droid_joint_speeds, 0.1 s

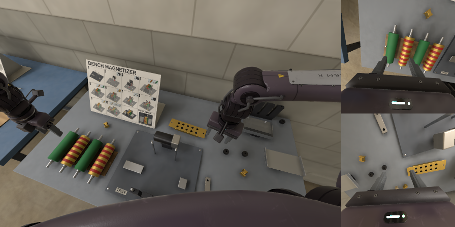R joints 111 59 -122 129 -72 -3 14, 364 -231 989, 3 -1 -100, 60 80 1, 67. L joints 121 67 -138 90 -71 12 93, 464 454 993, 0 0 -100, -29 -96 0, 62. Torso joints 808. Base. Camera 128 -8 1510, 58 -7 -81, -12 -99 0

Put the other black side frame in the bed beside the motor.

[0.19, 0.52, -0.07, -0.29, -0.18, 0.06, -0.07, 0.38, -0.88, -0.01, 0.42, -0.50, 0.33, -0.07, -0.72, 0.44, -0.007, 0.000, 0.000, 0.00]
